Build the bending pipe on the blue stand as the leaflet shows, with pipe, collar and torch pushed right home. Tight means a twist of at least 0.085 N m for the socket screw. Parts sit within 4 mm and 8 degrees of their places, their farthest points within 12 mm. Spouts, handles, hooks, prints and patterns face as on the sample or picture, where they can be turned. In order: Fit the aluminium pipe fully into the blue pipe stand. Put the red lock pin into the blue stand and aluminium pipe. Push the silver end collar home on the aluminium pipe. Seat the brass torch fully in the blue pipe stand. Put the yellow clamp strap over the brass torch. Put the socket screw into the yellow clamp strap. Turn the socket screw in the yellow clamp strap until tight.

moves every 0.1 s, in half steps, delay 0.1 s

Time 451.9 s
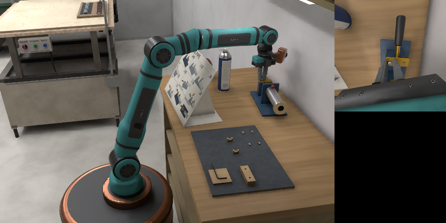C529 R615687667500600500592500539016

R498498499500368500500
R499498499500366500500
R498496497502366499500
R497496499502366499500
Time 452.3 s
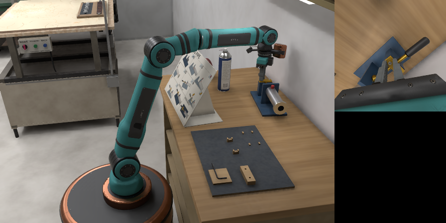C529 R615687667500600500537500593016

R498496498500366500500
R498498500500366500500
R499498498500368500500
R499498497500368500500
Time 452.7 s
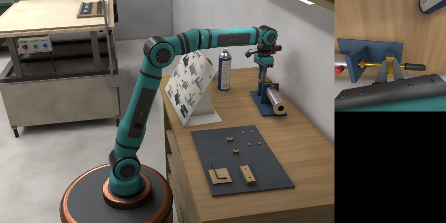C529 R615687667500600500459501591016

R498496499500368500500
R499496499500366500500
R497498499501366502500
R497498499501366502500
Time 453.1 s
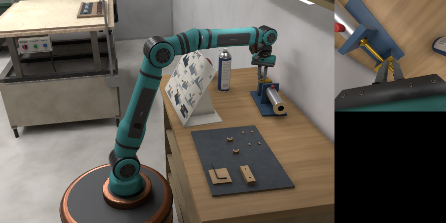C529 R615687667501600500406501535016

R498498498500366500500
R498496498498368500500
R499496498498368499500
R498498499500382500484
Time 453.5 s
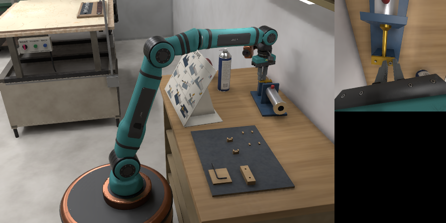C529 R615687667501600500410501457016

R500498500500452500500
R499498499500536500500
R499498498498600501500
R499498499500622500500
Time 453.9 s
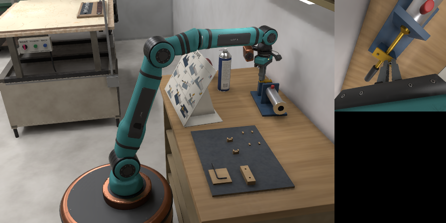C529 R615687667500600500433500426009

R498498499500626500500
R498498499501626498500
R498498499501626498500
R498498500502626498500
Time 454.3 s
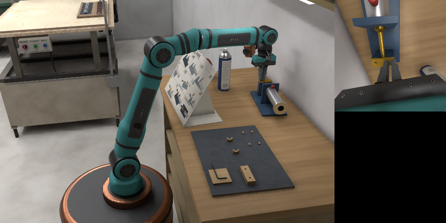C529 R615687666500600500400500491009

R500498498502626498500
R499498498502626499500
R499498498500626500500
R499498498500626500500
